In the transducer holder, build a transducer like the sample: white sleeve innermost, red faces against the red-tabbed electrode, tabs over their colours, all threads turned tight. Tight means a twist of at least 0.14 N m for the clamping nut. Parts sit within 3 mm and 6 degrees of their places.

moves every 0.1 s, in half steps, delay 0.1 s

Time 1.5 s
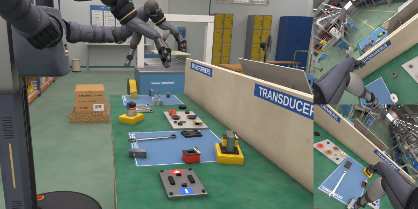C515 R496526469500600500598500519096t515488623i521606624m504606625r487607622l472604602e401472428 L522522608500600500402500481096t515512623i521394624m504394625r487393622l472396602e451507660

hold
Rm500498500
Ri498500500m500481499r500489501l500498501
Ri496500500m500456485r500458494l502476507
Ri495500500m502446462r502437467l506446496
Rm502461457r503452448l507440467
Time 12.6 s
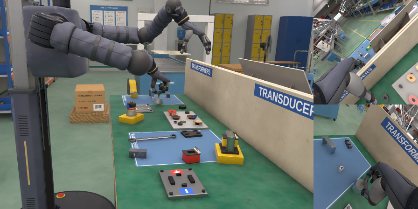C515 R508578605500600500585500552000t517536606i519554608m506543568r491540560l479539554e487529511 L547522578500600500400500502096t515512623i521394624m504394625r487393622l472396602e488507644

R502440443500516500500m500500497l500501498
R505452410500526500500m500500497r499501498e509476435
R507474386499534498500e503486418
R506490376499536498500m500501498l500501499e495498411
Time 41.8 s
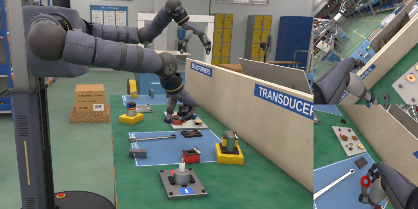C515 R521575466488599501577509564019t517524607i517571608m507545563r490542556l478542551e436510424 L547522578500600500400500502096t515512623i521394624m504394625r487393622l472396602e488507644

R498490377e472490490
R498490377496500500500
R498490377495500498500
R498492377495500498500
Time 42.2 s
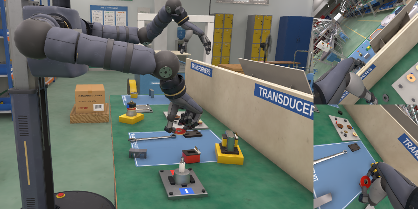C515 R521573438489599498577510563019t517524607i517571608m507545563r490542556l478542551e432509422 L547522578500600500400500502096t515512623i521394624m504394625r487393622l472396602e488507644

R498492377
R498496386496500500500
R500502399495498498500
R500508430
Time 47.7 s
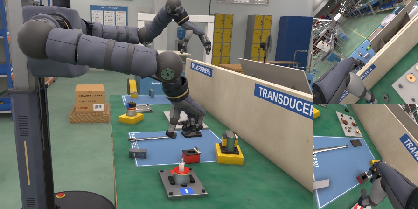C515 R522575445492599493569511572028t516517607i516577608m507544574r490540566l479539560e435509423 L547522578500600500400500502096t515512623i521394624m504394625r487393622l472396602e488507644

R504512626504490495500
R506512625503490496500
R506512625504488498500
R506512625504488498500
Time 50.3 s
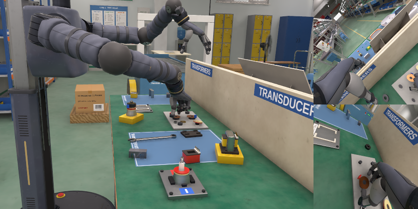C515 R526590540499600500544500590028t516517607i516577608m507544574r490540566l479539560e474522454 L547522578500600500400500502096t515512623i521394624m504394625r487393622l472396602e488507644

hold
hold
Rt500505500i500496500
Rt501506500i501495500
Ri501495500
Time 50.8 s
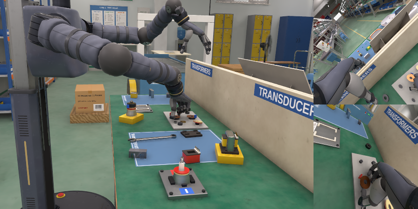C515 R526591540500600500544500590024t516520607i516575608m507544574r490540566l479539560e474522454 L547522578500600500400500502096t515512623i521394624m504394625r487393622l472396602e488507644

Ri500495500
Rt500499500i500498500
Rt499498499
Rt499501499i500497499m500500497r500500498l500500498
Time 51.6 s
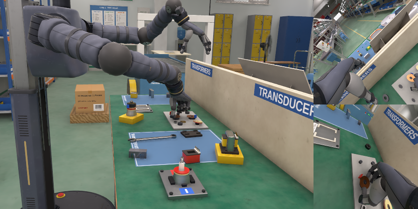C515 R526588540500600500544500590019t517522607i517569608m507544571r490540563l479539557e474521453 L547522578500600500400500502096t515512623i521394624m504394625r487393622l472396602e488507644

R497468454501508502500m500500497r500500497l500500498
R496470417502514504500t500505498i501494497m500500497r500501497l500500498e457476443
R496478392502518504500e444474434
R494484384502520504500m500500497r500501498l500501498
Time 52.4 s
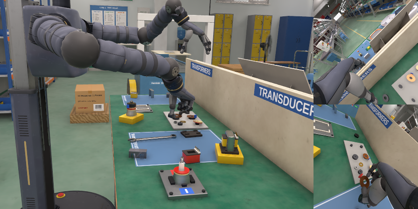C515 R524579501497600503563500577019t517523607i517570608m507544564r490541558l478541552e449514430 L547522578500600500400500502096t515512623i521394624m504394625r487393622l472396602e488507644

R495488381502520504500e438480467
R495490381502520504500r499501499
R497490380501520502500
R495490381503520501500
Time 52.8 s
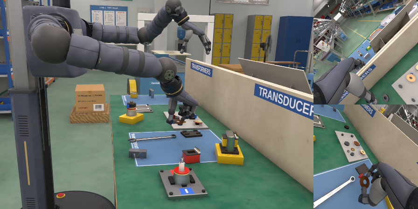C515 R523577474496600506575499567019t517523607i517570608m507545563r490542557l478542551e436511424 L547522578500600500400500502096t515512623i521394624m504394625r487393622l472396602e488507644

R495488381504520503500
R495488381504518503500
R495490381504518503500
R495490381501520502500
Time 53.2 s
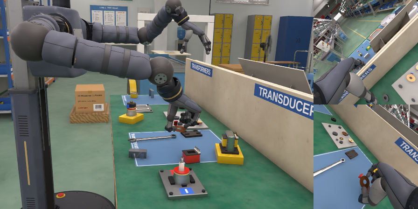C515 R522574447495599510584498555019t517523607i517570608m507545563r490542556l478542551e428510421 L547522578500600500400500502096t515512623i521394624m504394625r487393622l472396602e488507644

R495490381501520502500
R494490384503520501500
R495494390503518501500e512498501
R496500401503516501500e518498504
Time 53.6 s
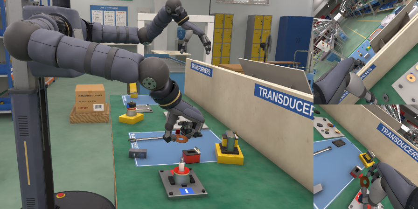C515 R521572421496599513591498541019t517523607i517570608m507545563r490542556l478542551e428509421 L547522578500600500400500502096t515512623i521394624m504394625r487393622l472396602e488507644

R499508433501512502500
R498516465
R500512487500502500500
hold
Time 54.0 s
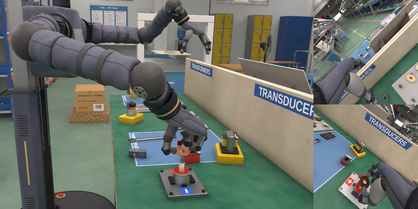C515 R520574408496599514594499535019t517523607i517570608m507545563r490542556l478542551e431511422 L547522578500600500400500502096t515512623i521394624m504394625r487393622l472396602e488507644

hold
hold
hold
R500500500492498497500
R500500500481494494500
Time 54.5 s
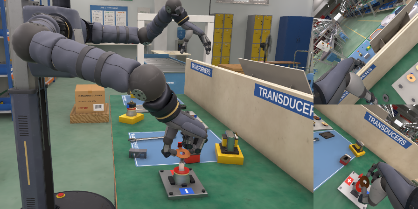C515 R521574408497599514594498535019t517523607i517570608m507545563r490542556l478542551e430510422 L547522578500600500400500502096t515512623i521394624m504394625r487393622l472396602e488507644

R498500501475490490500
R498502501472488490500
R500504500478492491500
R500508500489496497500
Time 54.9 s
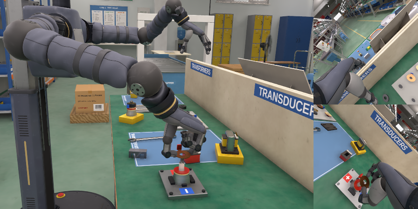C515 R521575407503600495591499542019t517523607i517570608m507545563r490542556l478542551e425509421 L547522578500600500400500502096t515512623i521394624m504394625r487393622l472396602e488507644

R500512500
R501512502
R500510500
R500510500
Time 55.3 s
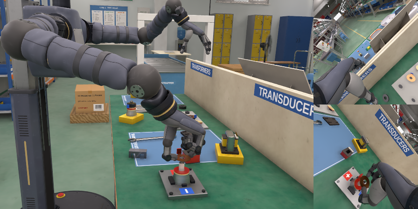C515 R521577407504600492591500542019t517523607i517570608m507545563r490542556l478542551e426509421 L547522578500600500400500502096t515512623i521394624m504394625r487393622l472396602e488507644

R500510500
R500510500
R498512501
R498512501
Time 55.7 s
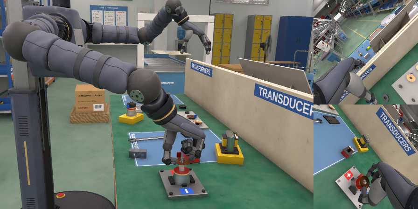C515 R521580407504600492591500542019t517523606i517570608m507545563r490542556l478542551e426510421 L547522578500600500400500502096t515512623i521394624m504394625r487393622l472396602e488507644

R500500500t499502499i501495498
R500498500m500500501r500500501l501499501
Rm500500502r500500502l501499502
hold
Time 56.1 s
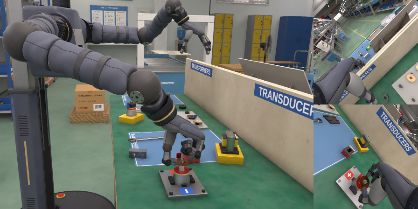C515 R521580407504600492591500542019t517523606i517570608m507545564r490542557l478541552e426510421 L547522578500600500400500502096t515512623i521394624m504394625r487393622l472396602e488507644

Rm500499502r500499502
R500500500
hold
R500496500
R500492500
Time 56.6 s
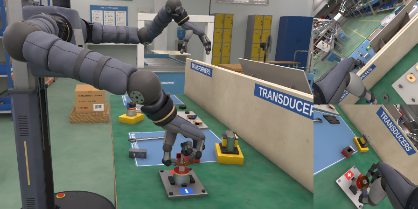C515 R521580407504600492591500542019t517523606i517570608m507544566r490541559l479541553e426510421 L547522578500600500400500502096t515512623i521394624m504394625r487393622l472396602e488507644

hold
hold
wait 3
R498498501500502500500
R496498502500504500500
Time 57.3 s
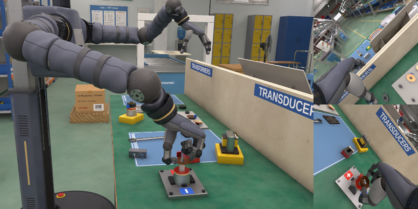C515 R521579407504600492591500542019t517523606i517570608m507544566r490541559l479541553e426510421 L547522578500600500400500502096t515512623i521394624m504394625r487393622l472396602e488507644

R498502501500504500500
R500506500
R500510500
R498512501
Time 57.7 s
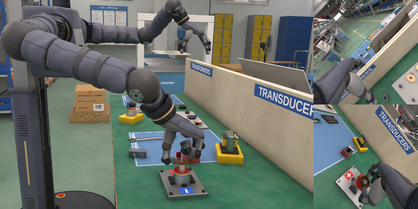C515 R521580407504600492592500540019t517523606i517570608m507544566r490541559l479541553e426510421 L547522578500600500400500502096t515512623i521394624m504394625r487393622l472396602e488507644

R499510503
R501510502
R500510500
R500510500
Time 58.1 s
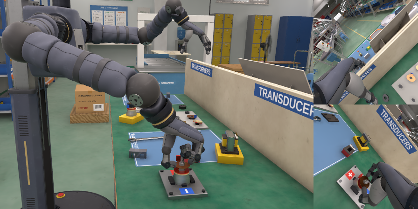C515 R520582407504600492592500540019t517523606i517570608m507544566r490541559l479541553e426511421 L547522578500600500400500502096t515512623i521394624m504394625r487393622l472396602e488507644

R500510500
R500512500
R500510500
hold
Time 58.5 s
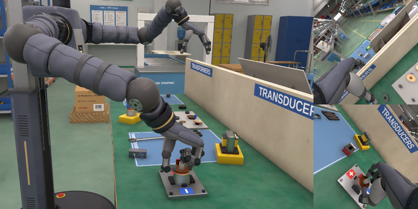C515 R521584407504600492592500540019t517523606i517570608m507544566r490541559l479541553e427511421 L547522578500600500400500502096t515512623i521394624m504394625r487393622l472396602e488507644

R500500500
hold
hold
R499500503
hold
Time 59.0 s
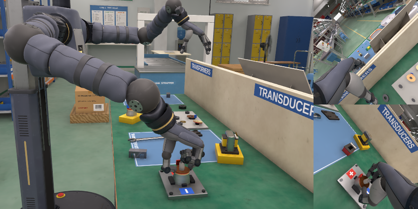C515 R521584407504600492592500540019t517523606i517570608m507544566r490541559l479541553e427511421 L547522578500600500400500502096t515512623i521394624m504394625r487393622l472396602e488507644

hold
Ri500496498
Rt500501500i500498500
Rt500499500i500501500
Rt500498500i500502500
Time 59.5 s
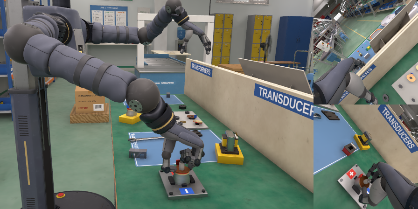C515 R521584407504600492592500540019t517523606i517570608m507544566r490541559l479541553e427511421 L547522578500600500400500502096t515512623i521394624m504394625r487393622l472396602e488507644

Rt500496500i500504500
Rt499495500i500505500
Rt499496500i499505500m500500502r500500502l500500502
Rm500498505
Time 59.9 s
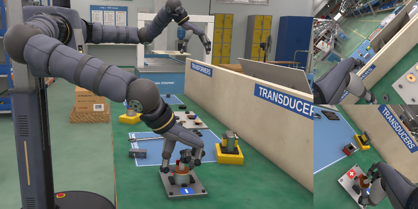C515 R521584407504600492592500540026t516518606i517575608m507544566r490541560l479541554e427511421 L547522578500600500400500502096t515512623i521394624m504394625r487393622l472396602e488507644

Rt500499500m500498506r500500502
R500498500m500499506r500500502l500500502
R500496500m500501505r500500502
R500484500m500502504r500500502l500500502
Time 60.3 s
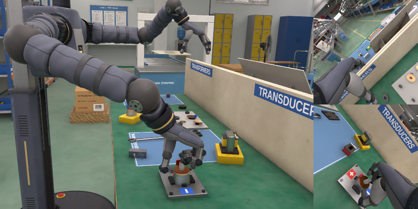C515 R521584407504600492591500540027t516517607i516577608m506542574r490541562l478540556e427511421 L547522578500600500400500502096t515512623i521394624m504394625r487393622l472396602e488507644

R499470503m499503504r500500502
R503450519499506498500m499502501r500500502l500500501
R509438540500514500500m500500498
R515456569498522501500r500499501
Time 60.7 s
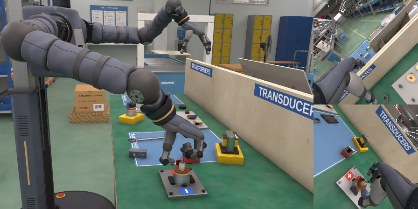C515 R521576410504600492593499537029t516517607i516577608m506545577r490541565l478540558e423508420 L547522578500600500400500502096t515512623i521394624m504394625r487393622l472396602e488507644

R521486593496530502500r500499501l501499501
R525504606498534501500
R527510610498536501500
R526512612496538502500
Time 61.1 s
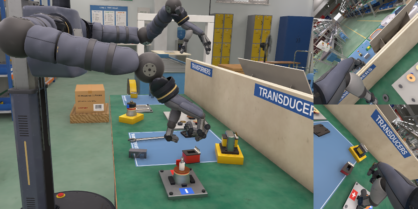C515 R526573431500599490599501516028t516517607i516577608m506544575r490540566l479540559e426508421 L547522578500600500400500502096t515512623i521394624m504394625r487393622l472396602e488507644

R526512617496540502500
R528512620498540501500e584516529
R530514620498540501500
R530512620496540502500
